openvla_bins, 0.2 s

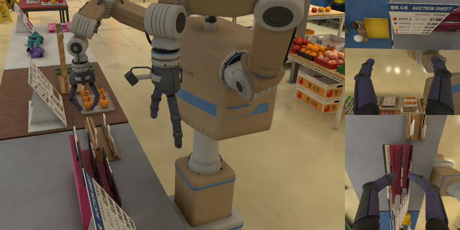R -326 -31 1349, 1 90 44, 94 -15 29, 24, tips 0 -21 146, 0 20 146. L -16 25 811, -1 90 44, -39 -41 83, 126, tips 0 75 146, 0 -74 147. Base. Camera 888, 2 -90 -44

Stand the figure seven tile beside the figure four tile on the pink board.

138 120 150 128 128 128 49 128 128 128 128 128 128 128 128 128 128 128 128 255 128 128 128 128 128 128 128 128 128
